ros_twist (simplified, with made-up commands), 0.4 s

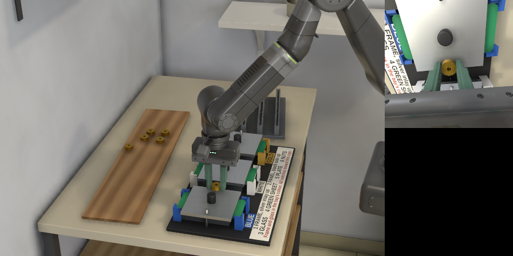R 506 260 69, 0 0 -100, 99 11 0, 24. Base. Camera 17 1526 948, 35 -81 -47, -92 -39 -2

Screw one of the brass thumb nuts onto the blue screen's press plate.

twist: {linear: {x: 0.001, y: 0.000, z: -0.001}, angular: {x: 0.00, y: 0.00, z: -1.78}}
gripper: {position: 0.039}
cmd_vel: {linear: {x: 0.000, y: 0.000}, angular: {z: 0.000}}
